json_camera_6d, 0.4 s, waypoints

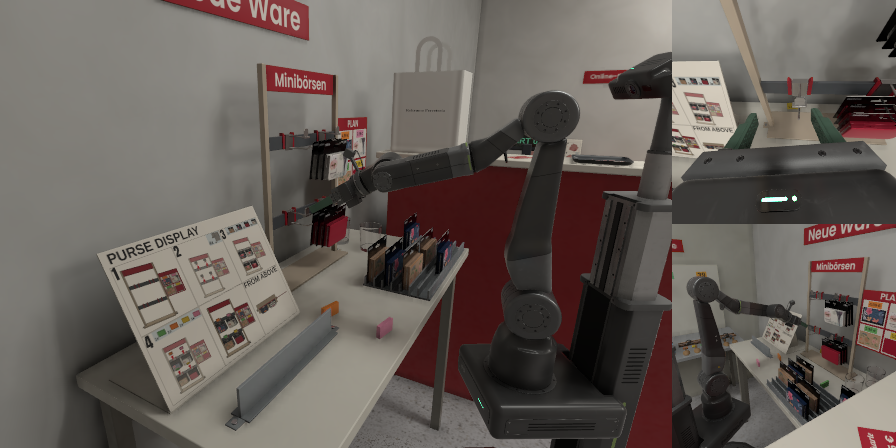R -44 -54 1097, -81 39 44, 36 -27 89, 76. Base. Camera 524, 1 -96 -29
{"arm": {"position": [-0.044, -0.054, 1.097], "rotation": [-0.464, -0.883, -0.076, 0.359, -0.266, 0.895], "gripper": 0.076}, "base": [0.000, 0.000, 0.000]}

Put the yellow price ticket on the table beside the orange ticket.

{"arm": {"position": [-0.044, 0.041, 1.125], "rotation": [-0.464, -0.882, -0.076, 0.359, -0.266, 0.895], "gripper": 0.076}, "base": [0.000, 0.000, 0.000]}
